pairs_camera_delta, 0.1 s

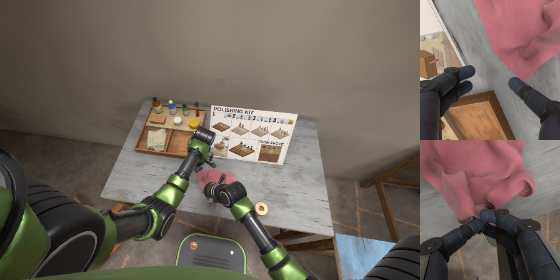R 24 263 872, 5 45 89, 91 34 -22, 0, tips 0 -16 143, 12 -4 143, -12 -4 144. L -25 116 965, 18 32 93, -59 79 -15, 45, tips 0 33 145, 12 -27 147, -12 -30 147. Base. Camera 977, 0 -53 -85

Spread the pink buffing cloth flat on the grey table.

R: position x=+8 y=+4 z=+8 rotation rx=+0.1 ry=+0.1 rz=-0.1 thumb thumb_x=+0 thumb_y=+27 thumb_z=-15 index index_x=+0 index_y=-17 index_z=-11 middle middle_x=+0 middle_y=-20 middle_z=-14 | L: position x=-4 y=+18 z=+8 rotation rx=-2.1 ry=-3.8 rz=-2.3 grip=+7 thumb thumb_x=+0 thumb_y=+3 thumb_z=+0 index index_x=+0 index_y=-6 index_z=+0 middle middle_x=+0 middle_y=-4 middle_z=+0 | base forward=+0 left=+0 turn_left=+0.0
